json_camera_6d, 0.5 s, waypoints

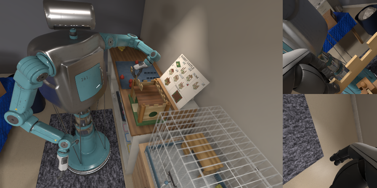R -524 464 950, -67 49 56, 31 87 -38, 96, tips 15 -12 123, 21 106 124, 4 106 125. L -42 -147 1215, -21 75 63, 94 -1 33, 0, tips 16 -40 124, 21 -56 125, 4 -54 125. Base. Camera 1774, 15 -74 -65
{"right": {"position": [-0.524, 0.464, 0.950], "rotation": [0.672, 0.082, 0.736, 0.314, 0.869, -0.383], "gripper": 0.096, "thumb": [0.015, -0.012, 0.123], "index": [0.021, 0.106, 0.124], "middle": [0.004, 0.106, 0.125]}, "left": {"position": [-0.042, -0.147, 1.215], "rotation": [-0.250, -0.661, 0.708, 0.945, -0.006, 0.328], "gripper": 0.000, "thumb": [0.016, -0.040, 0.124], "index": [0.021, -0.056, 0.125], "middle": [0.004, -0.054, 0.125]}, "base": [0.000, 0.000, 0.000]}

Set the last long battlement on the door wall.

{"right": {"position": [-0.524, 0.464, 0.950], "rotation": [0.672, 0.082, 0.736, 0.314, 0.869, -0.383], "gripper": 0.096, "thumb": [0.015, -0.012, 0.123], "index": [0.021, 0.106, 0.124], "middle": [0.004, 0.106, 0.125]}, "left": {"position": [-0.014, -0.065, 1.152], "rotation": [-0.243, -0.680, 0.692, 0.945, -0.004, 0.328], "gripper": 0.000, "thumb": [0.019, -0.058, 0.117], "index": [0.020, -0.044, 0.121], "middle": [0.005, -0.048, 0.122]}, "base": [0.000, 0.000, 0.000]}
